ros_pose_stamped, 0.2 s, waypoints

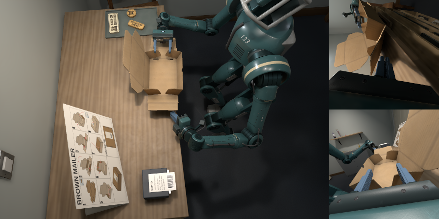R 465 -96 946, 10 99 -5, 99 -10 0, 67. L 442 266 913, 39 -83 -39, 6 45 -89, 3. Base. Camera 519 760 2083, -3 -41 -91, -100 8 0
right_pose: {position: {x: 0.4649, y: -0.0964, z: 0.9465}, orientation: {x: -0.537, y: -0.487, z: -0.512, w: 0.461}}
right_gripper: {position: 0.0671}
left_pose: {position: {x: 0.4419, y: 0.2662, z: 0.9133}, orientation: {x: -0.081, y: 0.830, z: -0.519, w: 0.187}}
left_gripper: {position: 0.0025}
base: {forward: 0.0000, left: 0.0000, turn_left: 0.000}

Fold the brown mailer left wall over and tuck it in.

right_pose: {position: {x: 0.4638, y: -0.0963, z: 0.9343}, orientation: {x: -0.547, y: -0.487, z: -0.501, w: 0.461}}
right_gripper: {position: 0.0585}
left_pose: {position: {x: 0.4426, y: 0.2660, z: 0.9132}, orientation: {x: -0.081, y: 0.830, z: -0.520, w: 0.186}}
left_gripper: {position: 0.0063}
base: {forward: -0.0001, left: 0.0000, turn_left: 0.000}
